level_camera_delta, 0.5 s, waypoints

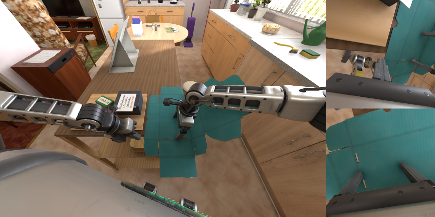R 64 450 265, -23 97 0, 0 0 100, 109. L -111 443 206, 47 88 10, 88 -47 1, 0. Base. Head 19 50. Camera 1307, 0 77 64, 100 0 0

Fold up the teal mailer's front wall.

R502512499500500500501 L500501503500500500500 B500500500 E500500
